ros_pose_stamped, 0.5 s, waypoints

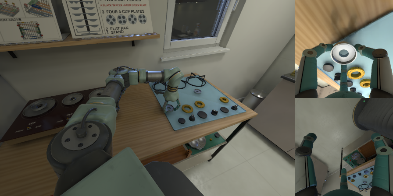R 346 -320 303, 0 0 -100, 0 100 0, 142, tips 0 -82 147, 71 41 147, -71 41 147. L 510 364 48, 0 0 -100, 39 92 0, 61, tips 0 39 146, 33 -20 146, -33 -19 147. Base. Head 50 40. Camera 80 65 560, 48 59 -65, 77 -64 0
right_pose: {position: {x: 0.3462, y: -0.3202, z: 0.3027}, orientation: {x: 0.000, y: -1.000, z: 0.000, w: 0.002}}
right_gripper: {position: 0.1421}
right_thumb: {thumb_x: 0.0000, thumb_y: -0.0818, thumb_z: 0.1467}
right_index: {index_x: 0.0707, index_y: 0.0408, index_z: 0.1467}
right_middle: {middle_x: -0.0707, middle_y: 0.0408, middle_z: 0.1467}
left_pose: {position: {x: 0.5099, y: 0.3637, z: 0.0476}, orientation: {x: -0.201, y: -0.980, z: -0.001, w: 0.000}}
left_gripper: {position: 0.0612}
left_thumb: {thumb_x: 0.0000, thumb_y: 0.0385, thumb_z: 0.1463}
left_index: {index_x: 0.0334, index_y: -0.0196, index_z: 0.1463}
left_middle: {middle_x: -0.0334, middle_y: -0.0194, middle_z: 0.1467}
base: {forward: 0.0000, left: 0.0000, turn_left: 0.000}
head: {pan: 0.881, tilt: 0.700}

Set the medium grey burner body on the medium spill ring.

right_pose: {position: {x: 0.3455, y: -0.3190, z: 0.3033}, orientation: {x: 0.000, y: -1.000, z: 0.001, w: 0.001}}
left_pose: {position: {x: 0.3831, y: 0.5427, z: 0.0973}, orientation: {x: -0.076, y: -0.997, z: -0.030, w: 0.009}}
left_gripper: {position: 0.0468}
left_thumb: {thumb_x: 0.0000, thumb_y: 0.0207, thumb_z: 0.1415}
left_index: {index_x: 0.0115, index_y: -0.0061, index_z: 0.1385}
left_middle: {middle_x: -0.0112, middle_y: -0.0057, middle_z: 0.1387}
base: {forward: -0.0002, left: 0.0001, turn_left: 0.000}
